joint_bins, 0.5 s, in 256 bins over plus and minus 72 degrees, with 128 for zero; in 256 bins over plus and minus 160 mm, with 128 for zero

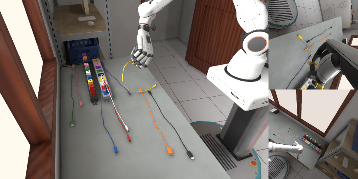R joints 43 28 102 -122 -72 17, 553 -290 133, 56 -15 -82, -21 93 -31, 1, tips 25 50 156, 26 80 158, 9 64 89, -15 61 79, -31 60 72. Torso joints 566. Base. Camera 837 585 651, -25 -76 -61, -95 31 0

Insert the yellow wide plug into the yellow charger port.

131 123 140 142 139 76 0 128 128 128 128 128 128 128 128 128 128 128 128 128 128 128 128 128 128 128
